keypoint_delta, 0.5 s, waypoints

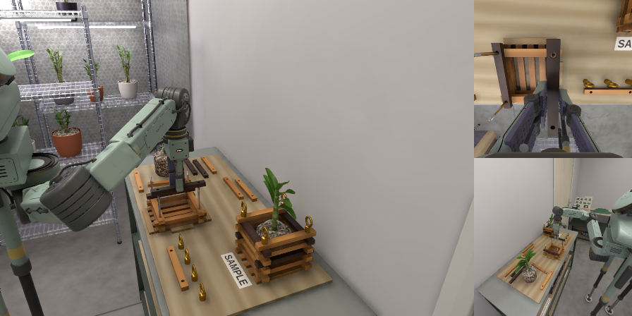R -162 473 866, 0 100 0, 39 0 -92, 17. Base. Camera 1454, 1 41 91, 100 -2 0

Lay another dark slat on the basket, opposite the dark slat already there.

R500542500503499493496499507 B500500500
